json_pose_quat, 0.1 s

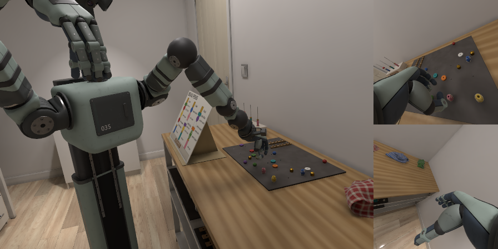R 516 -222 467, 0 0 -100, 100 0 0, 81, tips 13 -10 103, 18 89 104, 3 90 105, -11 90 102. L 455 408 74, 22 2 -98, 8 -100 0, 11, tips 14 -22 90, 14 -56 92, 6 -37 62, -8 -33 55. Base. Camera 886 -377 482, -70 65 -28, 70 71 -9
{"right": {"position": [0.516, -0.222, 0.467], "rotation": [0.001, -0.707, -0.707, 0.001], "gripper": 0.081, "thumb": [0.013, -0.010, 0.103], "index": [0.018, 0.089, 0.104], "middle": [0.003, 0.090, 0.105], "ring": [-0.011, 0.090, 0.102]}, "left": {"position": [0.455, 0.408, 0.074], "rotation": [0.005, -0.993, -0.042, -0.109], "gripper": 0.011, "thumb": [0.014, -0.022, 0.090], "index": [0.014, -0.056, 0.092], "middle": [0.006, -0.037, 0.062], "ring": [-0.008, -0.033, 0.055]}, "base": [0.000, 0.000, 0.000]}

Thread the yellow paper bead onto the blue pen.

{"left": {"position": [0.485, 0.376, 0.057], "rotation": [0.004, -0.993, -0.039, -0.113], "thumb": [0.015, -0.022, 0.090], "index": [0.015, -0.056, 0.092], "middle": [0.006, -0.036, 0.061]}}
